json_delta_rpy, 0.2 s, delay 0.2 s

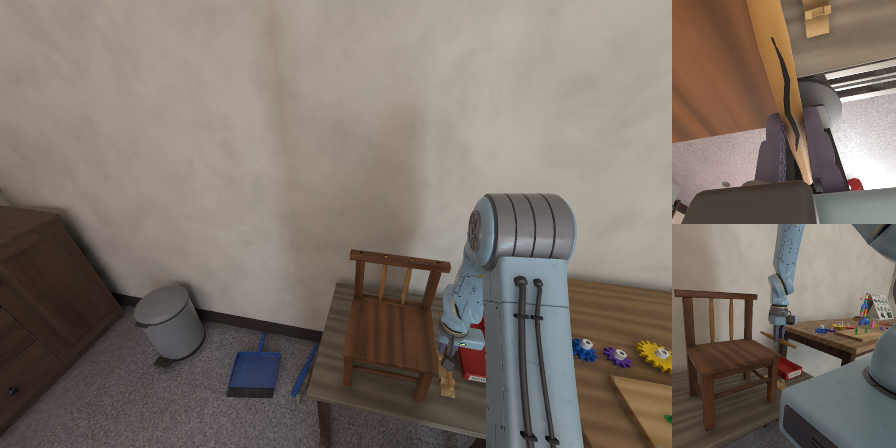R 477 -5 797, -1 1 -100, -1 -100 -1, 15. Camera 26 202 1487, 81 17 -57, 20 -98 0

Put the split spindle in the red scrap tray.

{"arm": {"position": {"x": 22.2, "y": -36.6, "z": -10.4}, "grip": 0.00}}
